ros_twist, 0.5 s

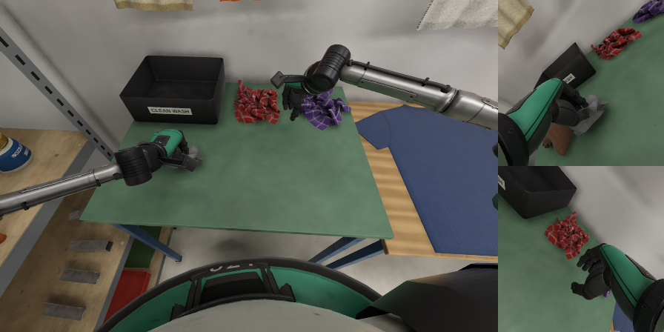R 541 -210 1014, 1 0 -100, 100 5 1, 34, tips 15 22 124, 21 72 125, 4 71 125, -12 72 121, -27 74 109. L 481 130 944, 28 -6 -96, -94 21 -28, 2, tips 16 -34 126, 23 -51 126, 3 -51 126, -13 -47 122, -28 -49 109. Base. Head -9 54. Camera 81 -11 1423, 56 -9 -83, -15 -99 0

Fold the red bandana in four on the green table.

right_twist: {linear: {x: 0.000, y: 0.000, z: 0.000}, angular: {x: 0.00, y: 0.00, z: 0.00}}
right_gripper: {position: 0.034}
right_thumb: {thumb_x: 0.000, thumb_y: 0.000, thumb_z: 0.000}
right_index: {index_x: 0.000, index_y: 0.000, index_z: 0.000}
right_middle: {middle_x: 0.000, middle_y: 0.000, middle_z: 0.000}
right_ring: {ring_x: 0.000, ring_y: 0.000, ring_z: 0.000}
right_little: {little_x: 0.000, little_y: 0.000, little_z: 0.000}
left_twist: {linear: {x: -0.001, y: 0.001, z: 0.007}, angular: {x: 0.03, y: 0.09, z: 0.03}}
left_gripper: {position: 0.000}
left_thumb: {thumb_x: 0.000, thumb_y: 0.000, thumb_z: 0.000}
left_index: {index_x: 0.000, index_y: 0.000, index_z: 0.000}
left_middle: {middle_x: 0.000, middle_y: 0.000, middle_z: 0.000}
left_ring: {ring_x: 0.000, ring_y: 0.000, ring_z: 0.000}
left_little: {little_x: 0.000, little_y: 0.000, little_z: 0.000}
cmd_vel: {linear: {x: 0.000, y: 0.000}, angular: {z: 0.000}}
head: {pan: 0.00, tilt: 0.00}
